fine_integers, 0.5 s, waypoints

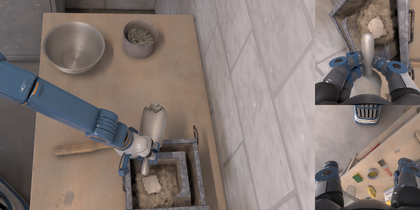R 447 26 1197, 0 0 -100, 0 100 0, 115, tips 0 -72 116, 15 70 117, -15 70 117. L 629 468 1069, 43 39 -81, -73 -38 -57, 11, tips 0 19 115, 15 -15 117, -15 -14 116. Camera 851 60 2134, -25 45 -86, 76 64 12
44708,2570,119675,0,-31409,7,11460,0,-7163,11576,1527,7044,11744,-1527,7044,11744,62914,46828,106935,-22032,12636,-2554,1109,0,1883,11484,1536,-1541,11715,-1541,-1431,11635

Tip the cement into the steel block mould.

44706,2535,119678,-1,-31414,-1,11460,0,-7162,11576,1527,7043,11744,-1527,7043,11744,71188,36483,107151,-21766,13957,-3908,0,0,377,10581,1553,153,10622,-1525,-114,10823
